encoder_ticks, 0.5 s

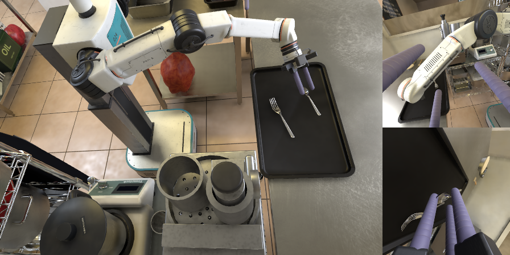R joints 106 -15 12 44 -41 -83 -14, 841 -181 89, 33 -70 -63, 92 8 39, 33. L joints 136 43 31 98 60 -75 87, 601 75 359, -7 -100 -7, -100 6 3, 116. Torso joints 760. Camera 567 -784 940, -18 47 -86, 98 3 -19
3251,1880,2188,2551,1586,1105,1885,33,3596,2535,2406,3163,2733,1199,3040,116,760

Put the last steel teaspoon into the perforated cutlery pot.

3373,1912,2219,2707,1652,1056,2031,29,3596,2535,2406,3164,2732,1200,3038,116,761
